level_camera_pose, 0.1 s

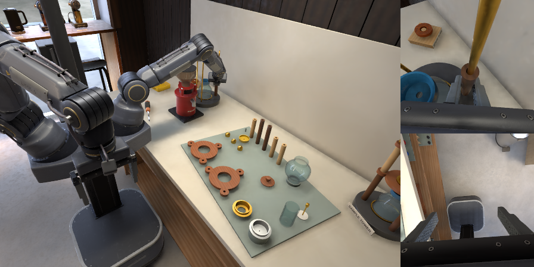R -200 463 387, 0 100 0, -80 0 -60, 110. L 133 665 1438, 5 72 69, 100 0 -7, 19. Base. Camera 781, 2 60 80, 100 -4 0
R450616347500600500420500440110 L533666610505572569600500493019 B500500500

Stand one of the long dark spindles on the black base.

L533670609505572569600500493000
